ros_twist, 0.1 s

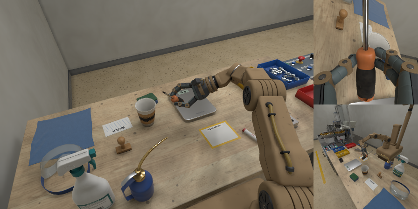R 515 14 186, 32 84 -44, 85 -5 53, 20, tips 0 -17 122, 10 18 123, -10 17 123. Camera 11 242 642, 72 -22 -66, -34 -94 -7

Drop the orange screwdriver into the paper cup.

twist: {linear: {x: 0.071, y: 0.070, z: 0.041}, angular: {x: 0.46, y: 0.20, z: -0.49}}
gripper: {position: 0.005}
thumb: {thumb_x: 0.000, thumb_y: 0.000, thumb_z: 0.000}
index: {index_x: 0.000, index_y: 0.000, index_z: 0.000}
middle: {middle_x: 0.000, middle_y: 0.000, middle_z: 0.000}
